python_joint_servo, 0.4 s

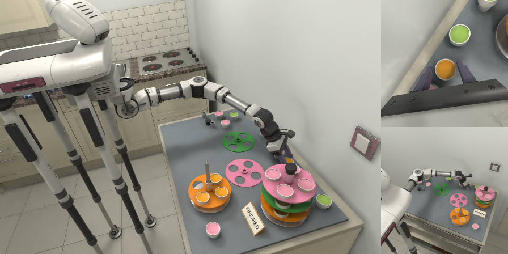R joints -9 91 99 73 99 51 -24, 878 -369 54, 39 -38 -84, -70 -71 0, 58. Torso joints 688. Base. Camera 372 -1018 808, 12 81 -58, 97 -23 -11
arm.servo_j([-0.154, 1.591, 1.726, 1.270, 1.736, 0.889, -0.426])
arm.gripper.move(0.058)
torso.move(0.688)
base.move(0.000, 0.000, 0.000)

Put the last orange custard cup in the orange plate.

arm.servo_j([-0.154, 1.594, 1.724, 1.272, 1.734, 0.892, -0.427])
arm.gripper.move(0.039)
